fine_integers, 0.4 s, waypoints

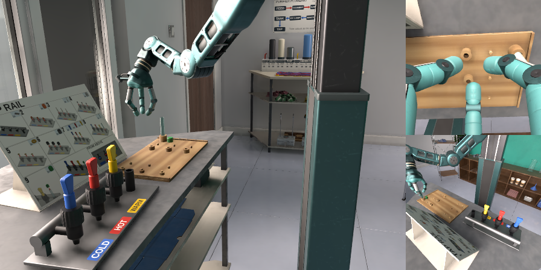R 508 -296 150, 0 1 -100, -65 -76 -1, 27, tips 0 -22 153, 19 11 152, -19 11 153. Base. Camera 43 930 439, 18 -94 -29, -98 -18 -3
50829,-29558,15034,-29366,10884,2,2743,0,-2224,15253,1884,1087,15229,-1909,1102,15257,0,0,0

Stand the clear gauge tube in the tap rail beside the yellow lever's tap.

45843,-37648,13644,-29217,11523,-20,2753,0,-2203,15279,1896,1133,15241,-1899,1077,15228,-1,0,0
